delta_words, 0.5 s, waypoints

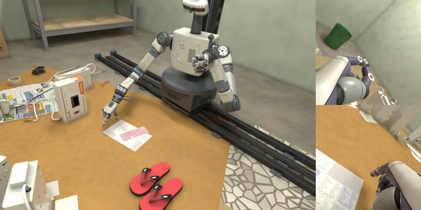R -261 907 1146, -7 99 -10, -58 -13 -81, 72, tips 15 -12 123, 15 106 124, 6 44 74, -10 40 66, -21 39 60. L 171 373 950, -94 7 -35, -34 4 94, 0, tips 33 -78 95, 29 -110 122, 5 -40 64, -10 -38 59, -22 -38 55. Base. Camera 962, 4 55 84, 100 -7 0

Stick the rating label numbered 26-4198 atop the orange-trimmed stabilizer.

R right 23 near 35 ccw 3t500501500i500500500m500500501r500500500l501500500 L right 0t500500499i500500500m500501500r500500500l500500500 B500500468
